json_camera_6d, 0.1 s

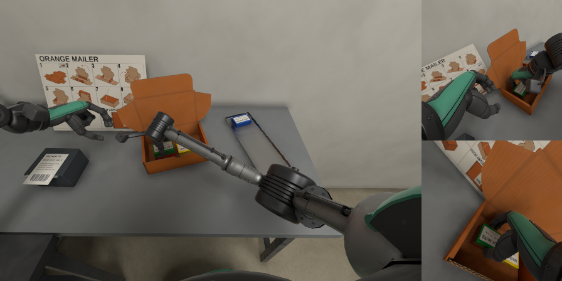R -180 25 681, -2 67 74, -30 -71 64, 45, tips 15 16 124, 24 75 125, 6 76 125, -10 43 56, -22 42 51. L -312 -30 534, 37 53 76, -20 85 -49, 32, tips 15 -23 125, 24 -70 125, 6 -71 125, -10 -40 66, -22 -39 59. Base. Head -16 46. Camera 1415, 1 -68 -74
{"right": {"position": [-0.180, 0.025, 0.681], "rotation": [-0.955, 0.208, -0.211, -0.295, -0.711, 0.638], "gripper": 0.045, "thumb": [0.015, 0.016, 0.124], "index": [0.024, 0.075, 0.125], "middle": [0.006, 0.076, 0.125], "ring": [-0.010, 0.043, 0.056], "little": [-0.022, 0.042, 0.051]}, "left": {"position": [-0.312, -0.030, 0.534], "rotation": [0.909, -0.027, -0.416, -0.201, 0.846, -0.493], "gripper": 0.032, "thumb": [0.015, -0.023, 0.125], "index": [0.024, -0.070, 0.125], "middle": [0.006, -0.071, 0.125], "ring": [-0.010, -0.040, 0.066], "little": [-0.022, -0.039, 0.059]}, "base": [0.000, 0.000, 0.000], "head": [-0.271, 0.797]}

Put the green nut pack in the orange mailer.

{"right": {"position": [-0.180, 0.025, 0.681], "rotation": [-0.955, 0.208, -0.210, -0.295, -0.711, 0.638], "gripper": 0.047, "thumb": [0.015, 0.015, 0.124], "index": [0.024, 0.076, 0.125], "middle": [0.006, 0.077, 0.125], "ring": [-0.010, 0.043, 0.056], "little": [-0.022, 0.042, 0.051]}, "left": {"position": [-0.312, -0.030, 0.534], "rotation": [0.909, -0.027, -0.416, -0.201, 0.846, -0.493], "gripper": 0.032, "thumb": [0.015, -0.023, 0.125], "index": [0.024, -0.070, 0.125], "middle": [0.006, -0.071, 0.125], "ring": [-0.010, -0.040, 0.066], "little": [-0.021, -0.039, 0.059]}, "base": [0.000, 0.000, 0.000], "head": [-0.271, 0.797]}
